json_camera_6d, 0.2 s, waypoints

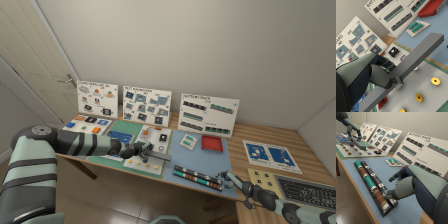R 273 367 600, -61 54 58, -18 -81 56, 18, tips 13 18 105, 13 59 105, 5 37 62, -8 34 55. L -116 249 704, 19 73 66, -34 68 -65, 24, tips 13 -17 104, 18 -54 106, 4 -54 105, -11 -53 103. Base. Camera 744, 0 -74 -67
{"right": {"position": [0.273, 0.367, 0.600], "rotation": [-0.776, -0.238, -0.584, -0.177, -0.807, 0.564], "gripper": 0.018, "thumb": [0.013, 0.018, 0.105], "index": [0.013, 0.059, 0.105], "middle": [0.005, 0.037, 0.062], "ring": [-0.008, 0.034, 0.055]}, "left": {"position": [-0.116, 0.249, 0.704], "rotation": [0.922, 0.100, -0.374, -0.338, 0.677, -0.654], "gripper": 0.024, "thumb": [0.013, -0.017, 0.104], "index": [0.018, -0.054, 0.106], "middle": [0.004, -0.054, 0.105], "ring": [-0.011, -0.053, 0.103]}, "base": [0.000, 0.000, 0.000]}

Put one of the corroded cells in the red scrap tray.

{"right": {"position": [0.270, 0.373, 0.600], "rotation": [-0.812, -0.378, -0.444, 0.028, -0.786, 0.618], "gripper": 0.016, "thumb": [0.013, 0.021, 0.105], "index": [0.013, 0.057, 0.105], "middle": [0.005, 0.036, 0.062], "ring": [-0.008, 0.034, 0.055]}, "left": {"position": [-0.116, 0.249, 0.704], "rotation": [0.922, 0.100, -0.374, -0.338, 0.677, -0.654], "gripper": 0.009, "thumb": [0.015, -0.052, 0.091], "index": [0.018, -0.037, 0.100], "middle": [0.003, -0.044, 0.101], "ring": [-0.010, -0.048, 0.101]}, "base": [0.000, 0.000, 0.000]}
